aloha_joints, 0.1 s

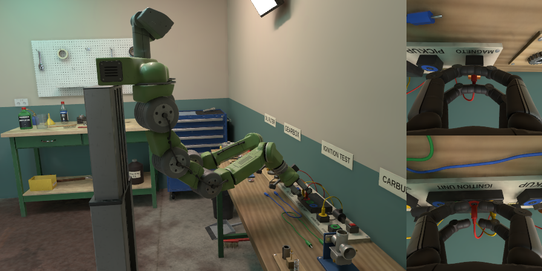R joints -28 15 25 70 7 -87 -37, 665 23 56, 64 0 -76, 0 100 0, 13, tips 18 -15 131, 18 14 130, -18 15 131, -18 -15 131. L joints 6 -2 39 74 28 -83 -73, 663 240 55, 65 0 -76, 1 100 1, 0, tips 18 4 130, 18 -5 130, -18 -5 127, -18 5 128. Torso joints 728. Base. Camera 147 -1241 585, 8 98 -20, 100 -8 -3
[0.102, -0.043, 0.680, 1.294, 0.489, -1.450, -1.268, 0.00, 0.018, 0.004, 0.130, 0.018, -0.005, 0.130, -0.018, -0.005, 0.127, -0.018, 0.005, 0.128, -0.483, 0.254, 0.432, 1.215, 0.120, -1.515, -0.648, 0.10, 0.018, -0.015, 0.131, 0.018, 0.014, 0.130, -0.018, 0.015, 0.131, -0.018, -0.015, 0.131, 0.728, 0.000, 0.000, 0.000]

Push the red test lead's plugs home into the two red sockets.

[0.102, -0.035, 0.678, 1.286, 0.489, -1.449, -1.268, 0.00, 0.018, -0.020, 0.107, 0.018, 0.030, 0.095, -0.018, 0.025, 0.100, -0.018, -0.025, 0.100, -0.485, 0.261, 0.429, 1.207, 0.117, -1.513, -0.644, 0.06, 0.018, -0.011, 0.131, 0.018, 0.011, 0.130, -0.018, 0.013, 0.131, -0.018, -0.011, 0.131, 0.728, 0.000, 0.000, 0.000]
